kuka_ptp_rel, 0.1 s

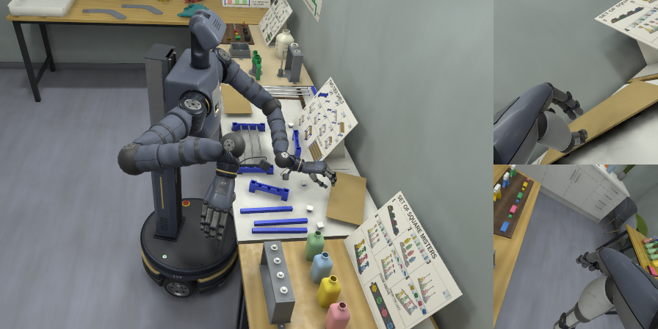R joints 77 108 -55 109 -118 111 -94, 285 -646 343, 0 0 -100, -10 -100 0, 96, tips 15 -12 123, 21 106 124, 4 106 125, -13 107 122, -28 104 102. L joints 53 7 -91 78 -32 -68 99, 638 -80 67, 71 -7 -70, -70 8 -71, 23, tips 15 -28 125, 23 -66 126, 6 -66 126, -10 -40 66, -21 -39 60. Torso joints 652. Base. Camera 418 -1441 1222, -8 77 -63, 98 16 8

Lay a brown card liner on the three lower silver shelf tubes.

L: PTP_REL {A1 -0.92, A2 -0.27, A3 -0.05, A4 -1.26, A5 -0.97, A6 0.71, A7 1.29}
L: GRIP(23.1)
